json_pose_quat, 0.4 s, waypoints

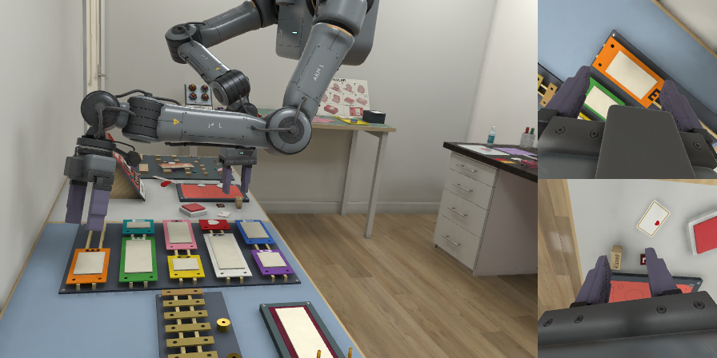R 207 38 882, 0 0 -100, 97 26 0, 46. L 567 390 927, 13 30 -95, 45 -87 -21, 94. Base. Camera 475 1273 1276, -27 -92 -27, -96 25 10
{"right": {"position": [0.207, 0.038, 0.882], "rotation": [0.001, 0.609, 0.793, 0.001], "gripper": 0.046}, "left": {"position": [0.567, 0.390, 0.927], "rotation": [0.131, -0.962, -0.218, -0.098], "gripper": 0.094}, "base": [0.000, 0.000, 0.000]}

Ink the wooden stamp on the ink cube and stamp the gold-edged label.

{"right": {"position": [0.192, 0.025, 0.878], "rotation": [0.001, 0.716, 0.698, 0.002]}, "left": {"position": [0.566, 0.390, 0.927]}}
